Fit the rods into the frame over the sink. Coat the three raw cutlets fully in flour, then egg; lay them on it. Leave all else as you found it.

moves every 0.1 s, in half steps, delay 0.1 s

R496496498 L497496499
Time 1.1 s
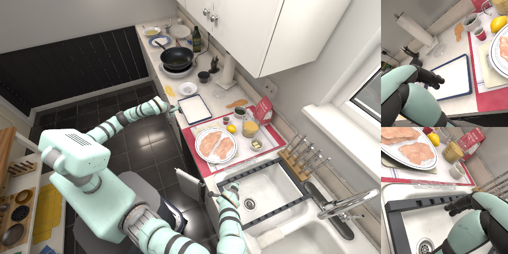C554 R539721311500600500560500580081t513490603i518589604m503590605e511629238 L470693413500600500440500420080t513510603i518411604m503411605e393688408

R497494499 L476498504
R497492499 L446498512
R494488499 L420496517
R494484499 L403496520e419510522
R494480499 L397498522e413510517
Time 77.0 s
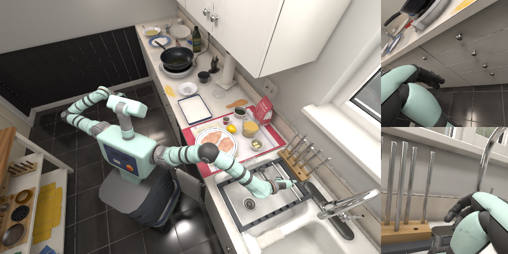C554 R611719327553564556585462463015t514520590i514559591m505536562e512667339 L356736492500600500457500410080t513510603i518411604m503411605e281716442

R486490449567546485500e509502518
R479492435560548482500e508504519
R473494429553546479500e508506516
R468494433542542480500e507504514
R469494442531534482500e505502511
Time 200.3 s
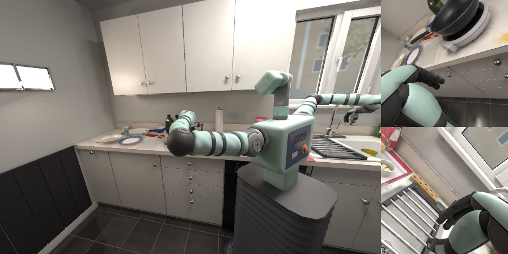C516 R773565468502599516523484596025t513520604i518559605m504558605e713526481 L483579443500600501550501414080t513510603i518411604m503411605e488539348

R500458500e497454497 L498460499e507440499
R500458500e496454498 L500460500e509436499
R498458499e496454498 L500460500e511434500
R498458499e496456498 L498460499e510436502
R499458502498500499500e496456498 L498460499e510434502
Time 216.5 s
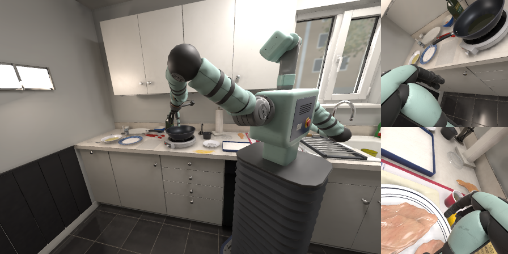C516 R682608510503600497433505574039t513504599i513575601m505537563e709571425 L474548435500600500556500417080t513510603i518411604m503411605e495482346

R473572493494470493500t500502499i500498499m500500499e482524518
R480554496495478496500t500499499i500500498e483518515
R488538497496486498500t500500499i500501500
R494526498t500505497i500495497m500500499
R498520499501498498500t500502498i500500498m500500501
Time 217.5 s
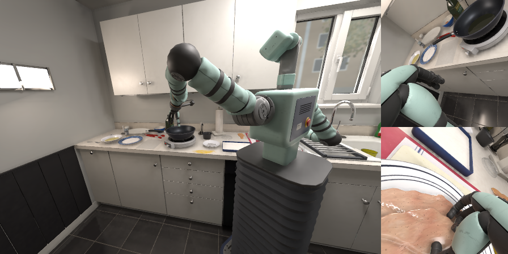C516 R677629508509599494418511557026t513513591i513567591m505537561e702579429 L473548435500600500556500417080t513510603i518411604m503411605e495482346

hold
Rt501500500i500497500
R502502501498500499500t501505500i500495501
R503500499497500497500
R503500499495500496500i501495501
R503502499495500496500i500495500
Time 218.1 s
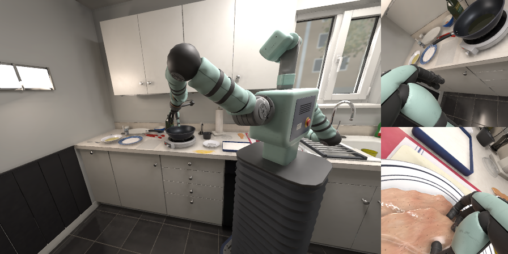C516 R677628508510599494418512557024t513514591i513564591m505537562e703578429 L473548435500600500556500417080t513510603i518411604m503411605e495482346

R505502498496500494500
R505502498496500494500t500498500i500499500
R505502498496500494500t500503499i501495499m500500499
R505502498496500494500t501509498i502490498m500500497
R505502498496500494500t501513497i502487496
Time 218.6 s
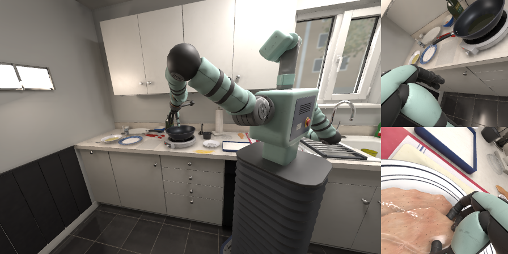C516 R677628508514599490419517556022t513514591i514562591m505537562e704577430 L473548435500600500556500417080t513510603i518411604m503411605e495482346

R505502498t501512497i502489497m500500497
R505502498t501510497i501491497m500500497
R505502498t501508498i501493499
R505500498t501507498i501493499m500500497
R505500498t501507498i501493499
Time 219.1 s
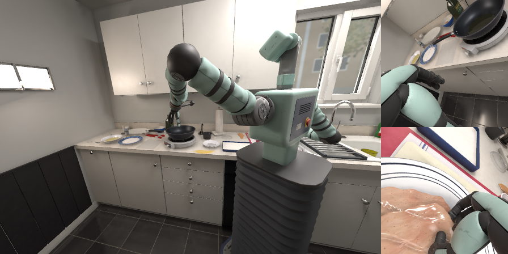C516 R678629507516598489419520556005t515526588i515551588m505537558e705577431 L473548435500600500556500417080t513510603i518411604m503411605e495482346

R505500498t500507498i501492498m500500498
R503500497t500507498i501493499m500500498
R503500497t501508497i501492498m500500498
Rt501508497
R503500499t501509496i501492497m500501498
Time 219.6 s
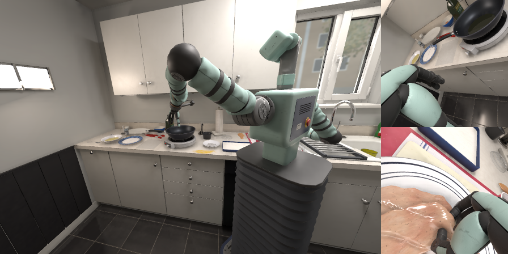C516 R679629507516598489419520556000t515531588i516546588m505537554e705577430 L473548435500600500556500417080t513510603i518411604m503411605e495482346

Rt501509496
Rt501510496i501492498
hold
Rt501510495i501492497
Rt501511495i500492496
R501498498
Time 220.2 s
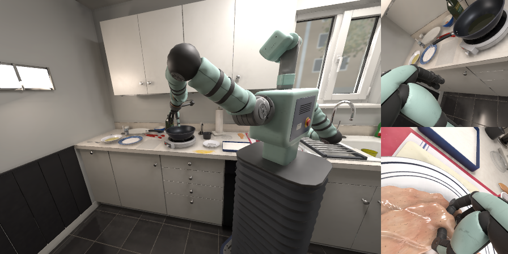C516 R679628507516598489419520556000t515532589i518543589m505538553e705577430 L473548435500600500556500417080t513510603i518411604m503411605e495482346

R503482499i501491495
R504466502t502511494e514490503
R505454509500498500500t502511494e518484509
R507444516501496503500e526476521
R511432526501492503500e533464531
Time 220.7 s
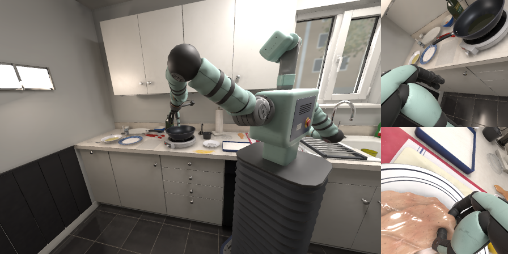C516 R680622507517598489419520555000t515532590i517543590m505538553e708574431 L474548435500600500556500417080t513510603i518411604m503411605e495482346

R517424533500488504500e535458540
R517418537502488505500e534454544
R513418538502486505500e530456544
R489422537503482508500
R462430534504476510500
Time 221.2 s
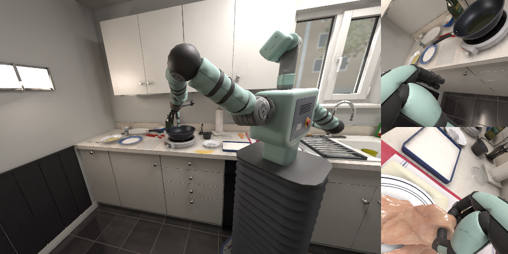C516 R683602516514599492413516546000t515532590i517543590m505538552e717563442 L474548436500600500556500417080t513510603i518411604m503411605e495482346

R435446528504474510500
R414462521503472510500
R403474517503470510500t502512494i501490495
R400480513503472510500e474510565
R405488511502474505500e468512563
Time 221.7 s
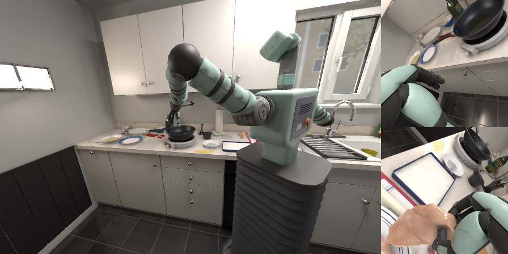C516 R665589524506600498403506523000t514532590i517543590m505538552e717557459 L474548436500600500556500417080t513510603i518411604m503411605e495482346

R410494509502476501500t502513493e466508564
R415500507501478498500t502513492i501490493
R416506505500478496500i502489493
R417508503501478492500
R419508502502480490500
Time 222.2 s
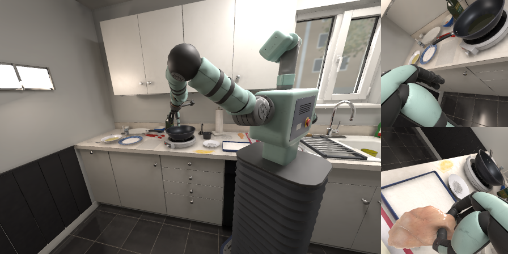C516 R640588527507600500400507500000t514532591i517543591m505538552e707559478 L474548436500600500556500417080t513510603i518411604m503411605e495482346

R432508503501484492500
R450506501500486496500e455512536
R470502499
R488500497500498500500
hold
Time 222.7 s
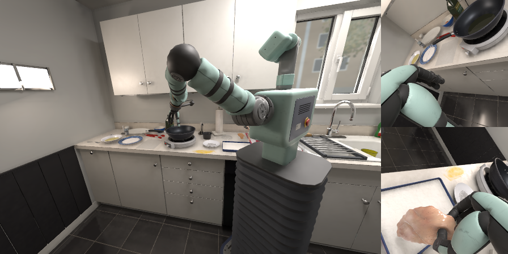C516 R624591528514599502402514486000t514532591i516542591m505538552e696560490 L473548436500600500556500417080t513510603i518411604m503411605e495482346

hold
hold
hold
R500496500
hold
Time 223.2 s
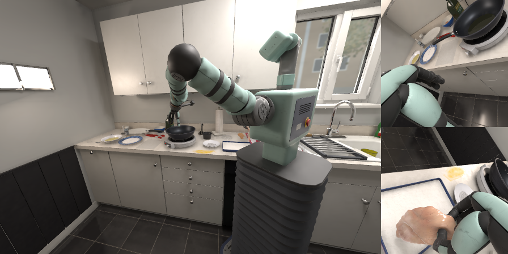C516 R624591528514599502402514486000t514532591i516542591m505538552e695560490 L473548436500600500556500417080t513510603i518411604m503411605e495482346

hold
hold
hold
hold
hold
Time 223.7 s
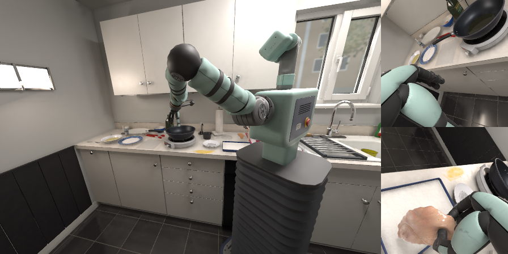C516 R624591528514599502402514486000t514532591i516542591m505538552e695560490 L473548436500600500556500417080t513510603i518411604m503411605e495482346

hold
hold
hold
hold
hold
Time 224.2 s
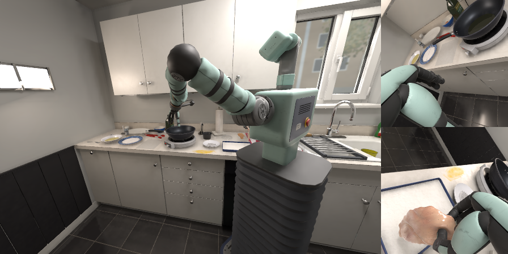C516 R624591528514599502402514486000t514532591i516542591m505538552e695560490 L473548436500600500556500417080t513510603i518411604m503411605e495482346

hold
hold
hold
R501500498501500498500
R494520500502500494500
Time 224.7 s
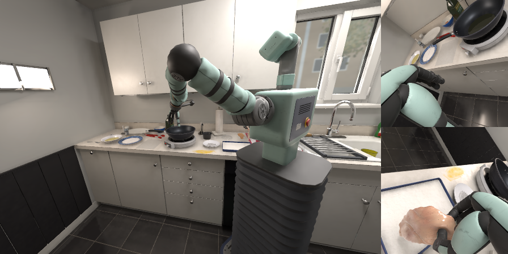C516 R624591528514599502402514486000t514532591i516542591m505538552e695560490 L473548436500600500556500417080t513510603i518411604m503411605e495482346

R484542502504500491500
R466550499503500488500
R449548492502500490500
R440546489503500493500
R438546488502500494500e440540504
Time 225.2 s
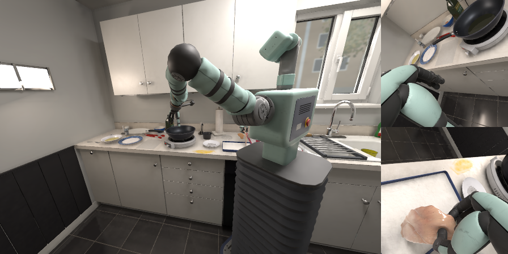C516 R617602528522597503404522486000t514532591i516542591m505538552e688565492 L473548436500600500556500417080t513510603i518411604m503411605e495482346

R438548488502500496500
R441550487
R442552487
R446552489
R456542491
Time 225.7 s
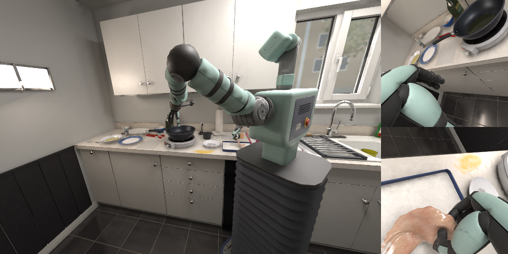C516 R599617526526597504404526486000t514532591i516542591m505538552e672575492 L473548436500600500556500417080t513510603i518411604m503411605e495482346

R466530493
R483516495
R494506498
R501500498500500500500
hold
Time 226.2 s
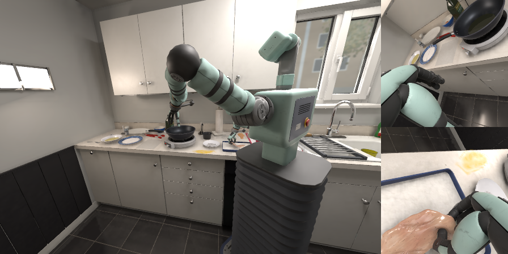C516 R591625524526597504404526486000t514532591i516542591m505538552e664579491 L473548436500600500556500417080t513510603i518411604m503411605e495482346

hold
hold
hold
hold
R503496497
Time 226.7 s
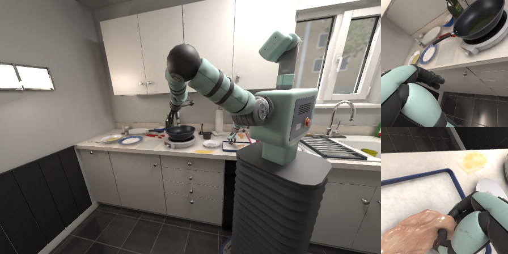C516 R591625524526597504404526486000t514532591i516542591m505538552e664579491 L473548436500600500556500417080t513510603i518411604m503411605e495482346

hold
R503496499
hold
hold
R499498497t503513493i502490494
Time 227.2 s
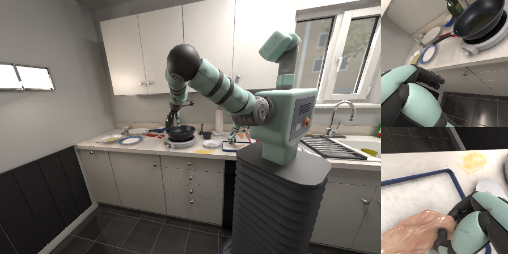C516 R591625524526597504404526486000t514532591i516542591m505538552e664579491 L473548436500600500556500417080t513510603i518411604m503411605e495482346

R494498498t502505497i501498497m500500502
R494496498t500491501i498513501m500499506
R494496498t499481501i497522501m500500507
R493496497t498479500i496524500m500498508
R493496497t499485500i498517499m500500505
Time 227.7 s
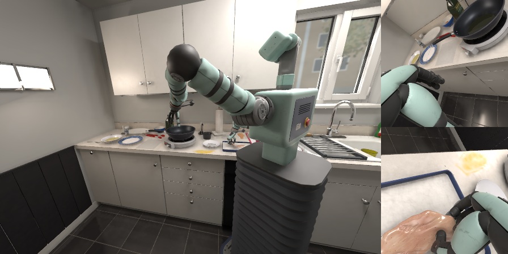C516 R590625524526597504404526486006t513526591i515553592m505537557e663579491 L473548436500600500556500417080t513510603i518411604m503411605e495482346

R488492497t500493498i499507499
R484486496t501498499
R483478495
R484468496500502500500
R497448501500506504500e503490510
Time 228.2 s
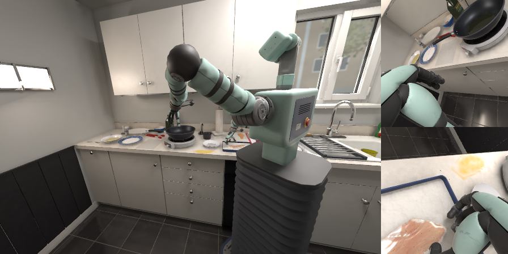C516 R586622523526597504405526486029t513511590i513568591m505537562e660578493 L473548436500600500556500417080t513510603i518411604m503411605e495482346

R516432504501512509500e523488507
R537436511501526513500e551492497
R556448516500538522500e571498479
R565454520501542524500e578504467
R565458520503542525500e570504461
